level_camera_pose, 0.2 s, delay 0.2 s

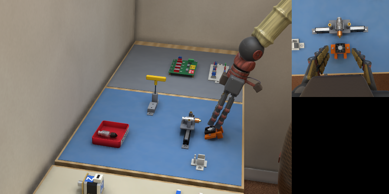R 283 768 1479, -31 95 6, 18 0 98, 76. Camera 844, 2 43 90, 100 -4 0
R571692620469595506518500598076

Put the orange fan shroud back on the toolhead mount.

R571693620471596505518500598097
